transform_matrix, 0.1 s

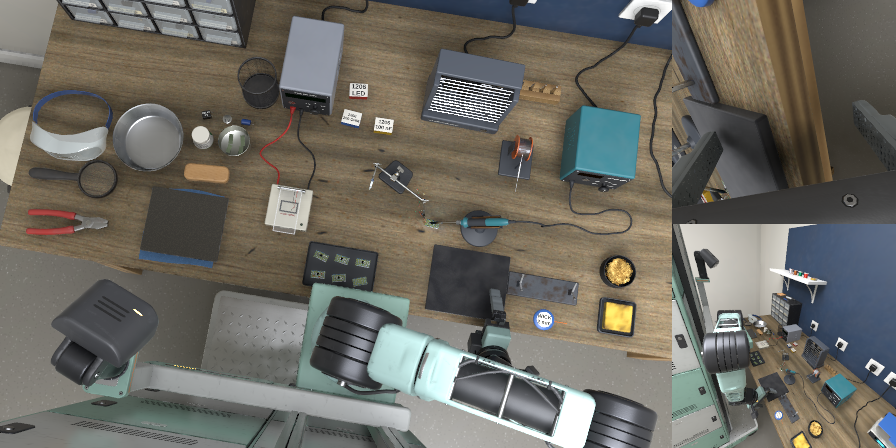R 325 -405 835, 70 0 -71, -71 0 -70, 110. Camera 213 -73 2300, 17 1 -99, 16 -99 2
matrix: 0.000 -0.710 0.704 0.325 -1.000 0.002 0.002 -0.405 -0.003 -0.704 -0.710 0.835; gripper: 0.110

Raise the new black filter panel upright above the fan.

matrix: 0.000 -0.710 0.704 0.325 -1.000 0.002 0.002 -0.405 -0.003 -0.704 -0.710 0.833
